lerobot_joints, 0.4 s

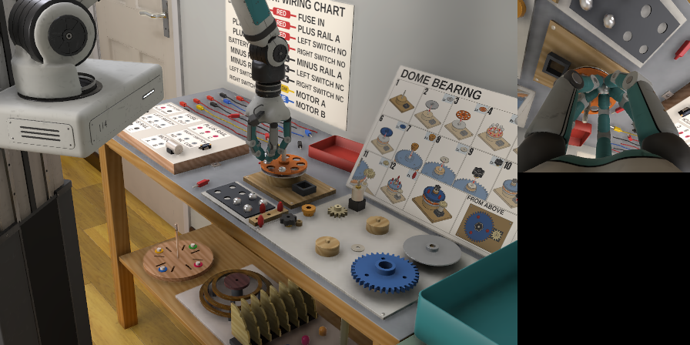R joints -56 44 109 0 28 -66, 334 409 86, -1 -1 -100, -53 85 0, 15, tips 0 -15 146, 15 -5 146, 9 13 146, -9 13 146, -15 -5 147. Torso joints 815. Base. Camera 686 -938 682, -24 87 -42, 96 27 0
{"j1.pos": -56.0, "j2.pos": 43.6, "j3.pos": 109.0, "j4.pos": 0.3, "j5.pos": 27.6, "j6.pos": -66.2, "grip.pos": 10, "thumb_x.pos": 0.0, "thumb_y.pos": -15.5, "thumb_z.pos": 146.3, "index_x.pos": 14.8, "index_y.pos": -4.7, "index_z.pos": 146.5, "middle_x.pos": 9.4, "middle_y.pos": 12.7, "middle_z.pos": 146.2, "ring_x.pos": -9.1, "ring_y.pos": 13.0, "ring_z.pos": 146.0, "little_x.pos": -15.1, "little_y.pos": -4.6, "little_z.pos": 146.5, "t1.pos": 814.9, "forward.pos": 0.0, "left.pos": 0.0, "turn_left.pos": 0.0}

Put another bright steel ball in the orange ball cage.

{"j1.pos": -55.9, "j2.pos": 47.3, "j3.pos": 106.3, "j4.pos": 0.4, "j5.pos": 26.3, "j6.pos": -67.9, "grip.pos": 0, "thumb_x.pos": 0.0, "thumb_y.pos": -9.5, "thumb_z.pos": 143.3, "index_x.pos": 5.8, "index_y.pos": -1.7, "index_z.pos": 141.5, "middle_x.pos": 4.4, "middle_y.pos": 5.7, "middle_z.pos": 142.2, "ring_x.pos": -4.1, "ring_y.pos": 6.0, "ring_z.pos": 142.0, "little_x.pos": -5.1, "little_y.pos": -1.6, "little_z.pos": 141.6, "t1.pos": 814.9, "forward.pos": 0.0, "left.pos": 0.0, "turn_left.pos": 0.0}
